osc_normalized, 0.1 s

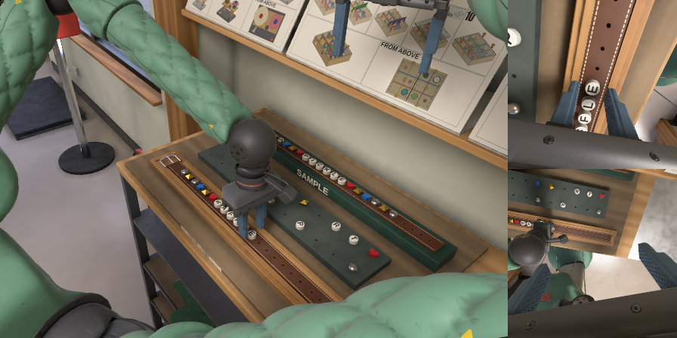R 509 -389 460, 0 0 -100, 0 -100 0, 110. L 485 -201 60, 0 0 -100, -92 40 0, 33. Camera -80 -501 683, 71 37 -59, 47 -88 1

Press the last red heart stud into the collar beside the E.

[-0.002, 0.001, 0.001, 0.000, 0.000, 0.000, -1.00, 0.018, -0.046, 0.026, 0.000, 0.001, -0.013, 0.41]
